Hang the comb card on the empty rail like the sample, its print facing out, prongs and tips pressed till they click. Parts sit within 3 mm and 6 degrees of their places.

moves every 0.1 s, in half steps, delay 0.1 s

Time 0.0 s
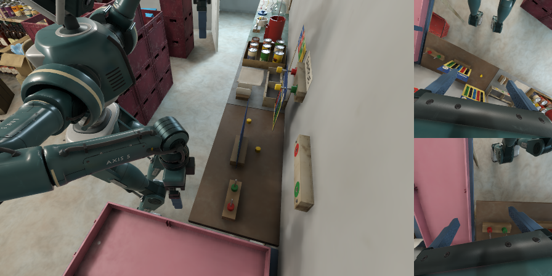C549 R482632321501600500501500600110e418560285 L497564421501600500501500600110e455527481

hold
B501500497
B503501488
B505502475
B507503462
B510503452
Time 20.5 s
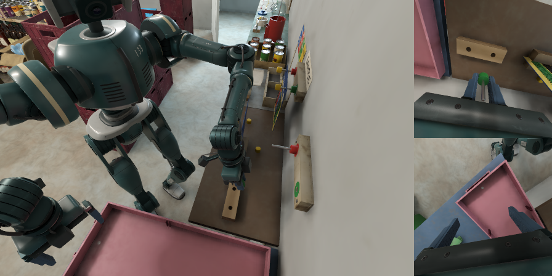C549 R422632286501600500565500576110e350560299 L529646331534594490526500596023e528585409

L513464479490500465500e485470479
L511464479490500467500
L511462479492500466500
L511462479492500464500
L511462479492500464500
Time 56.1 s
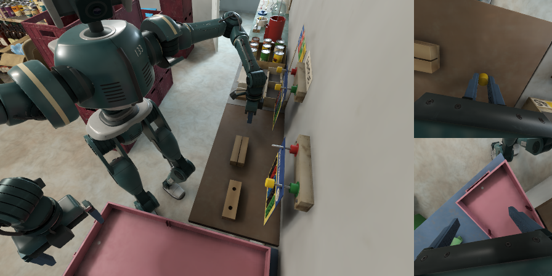C549 R422632286501600500565500576110e350560299 L550665423506600498527500596021e525589493

L485438423492500472500
L484436413492500468500
L482436411492500466500e534484438
L482436411490500469500e532480430
L482436411490500469500e531480418
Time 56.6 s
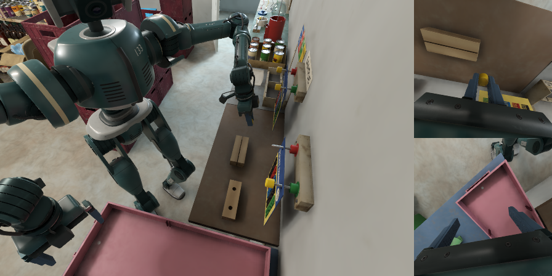C549 R422632286500600500565500576110e350560299 L546650404531595492526499596021e532586482

L482436411492500466500e530480410
L482434411492500466500e524474400
L482436413490500467500
L485440419492502466500
L485444425492502466500
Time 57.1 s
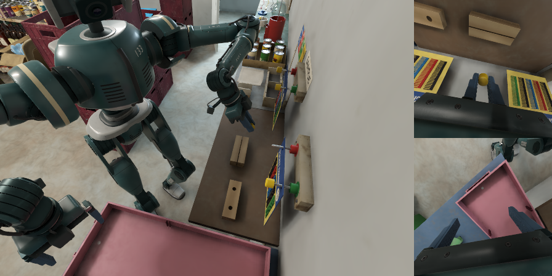C549 R422632286500600500565500576110e350560299 L541630378560578484526500597021e538580457

L488454433490500467500
L490462443490500465500
L493468450490500463500
L493472456490500463500e486488433
L493474458490502465500
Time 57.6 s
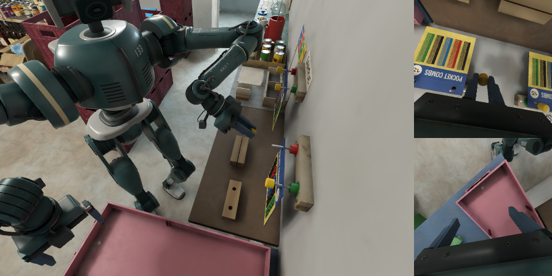C549 R422632286500600500565500576110e350560299 L538619362582552478526500597021e537577434

L491474458490502465500
L491476458492500462500
L491474458492500462500
L491474460490500465500e470490440
L494476462490500469500e466472444
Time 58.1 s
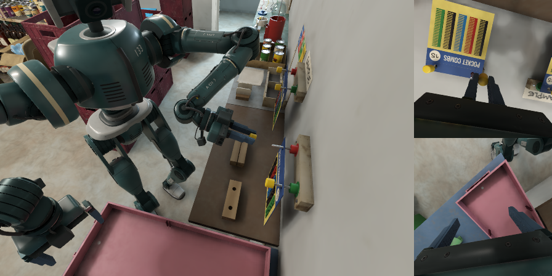C549 R422632286500600500565500576110e350560299 L536613351594523474526500596021e531575418

L498480468494500474500e467472452
L502486476495500480500e476480467
L509492485e487488485
L511496491500502496500e498492500
L512498495
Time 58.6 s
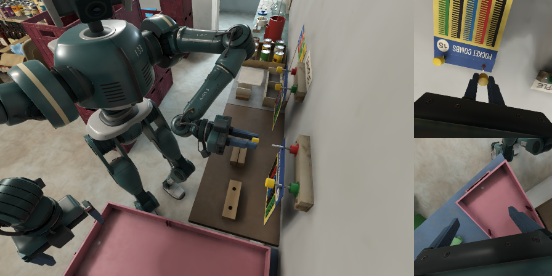C549 R422632286500600500565500576110e350560299 L536608344596501474526500596021e524570407

L508500497
L504500500
L502500500
hold
hold
hold
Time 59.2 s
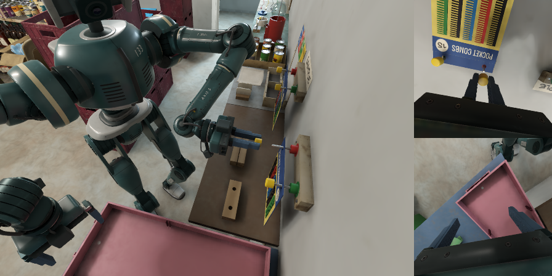C549 R422632286501600500565500576110e350560299 L537608343596500473527500596021e525569408

L508502499500498500500
L518502497
L526502494
L530502494
L530500492
L528500492
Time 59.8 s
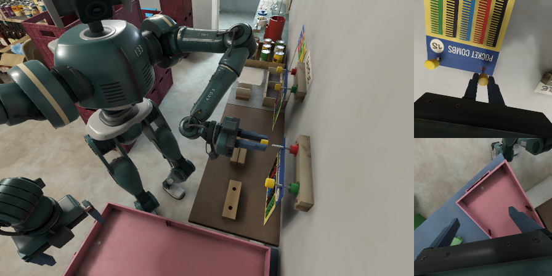C549 R422632286501600500565500576110e350560299 L542608342597500474526500597021e526570409

L528500494
L526500494
L520500495e498496498
L522500495
L522500495
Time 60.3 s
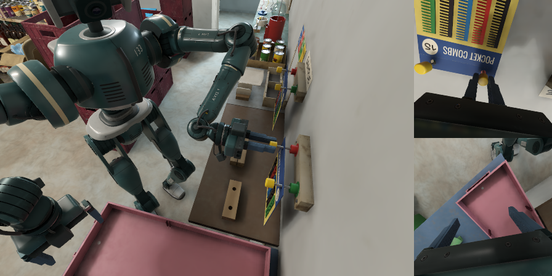C549 R422632286501600500565500576110e350560299 L547608341597500474526500597021e526570410

hold
hold
hold
L506500500
L498500502
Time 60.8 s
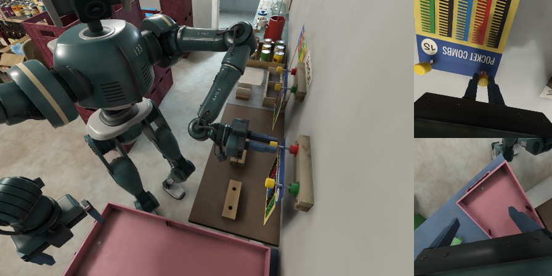C549 R422632286501600500565500576110e350560299 L548608340597500474526500597021e526570410

L494500502
hold
hold
L496500502500498500513
hold
hold
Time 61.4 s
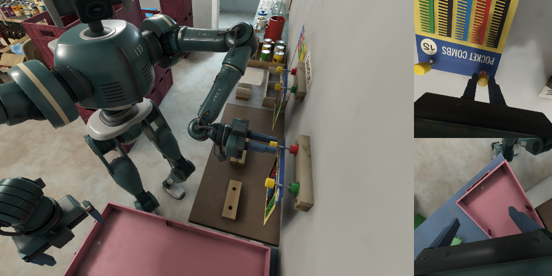C549 R422632286501600500565500576110e350560299 L548608341597500474526500597029e527570410

hold
L494500500500500500510
L488500503
L480500505500500504500
L470502508503500508500
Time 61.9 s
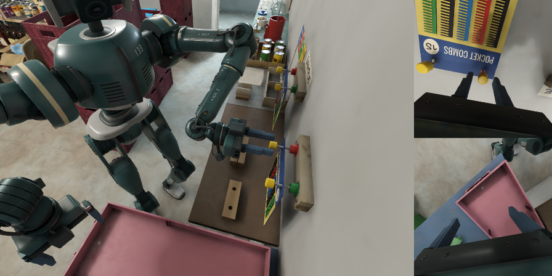C549 R422632286501600500565500576110e350560299 L546608341597500474526500597044e526570410

L463504510505500514526
L459504511505500520500e498494500
L457506511506500526500e500492504
L457506511508500530500e498488504
L457508513508500530500e496478504
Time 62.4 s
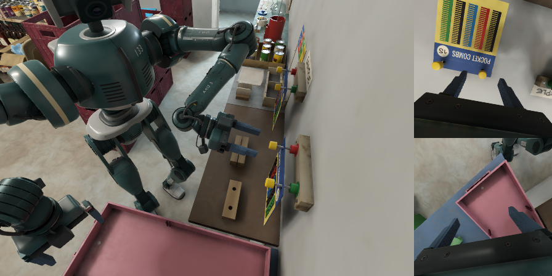C549 R422632286501600500565500576110e350560299 L535609344595519475526500597070e526569410

L457508513508500530500e492472501
L459506511508498528500e490466501
L464506508508498526500e488470499
L472506508505500520500e490474503
L480502505503500514500e492478503
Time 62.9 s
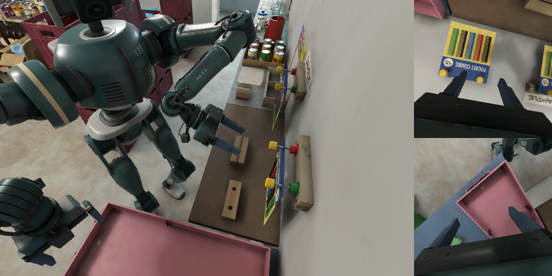C549 R422632286501600500565500576110e350560299 L524611347587544477526499597070e524562411

L490502503e496488500
L496500500e498494500
L500502500500500502500e498496500
Le500498502
hold
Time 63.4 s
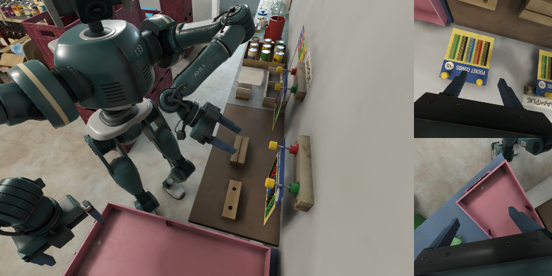C549 R422632286501600500565500576110e350560299 L522612347585548477526500597070e523558411

hold
hold
hold
hold
hold
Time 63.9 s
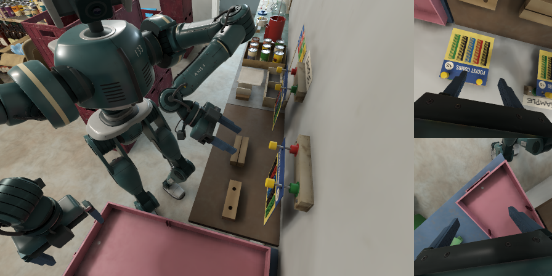C549 R422632286501600500565500576110e350560299 L522612347585548477526500597070e523558411

hold
hold
hold
hold
hold
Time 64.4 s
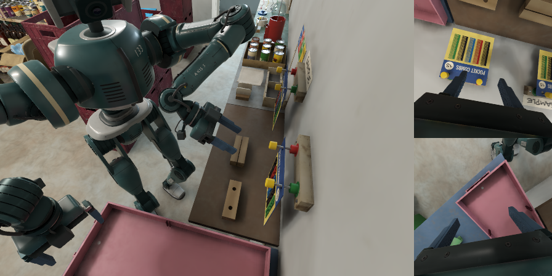C549 R422632286501600500565500576110e350560299 L522612347585548477526500597070e523558411

done
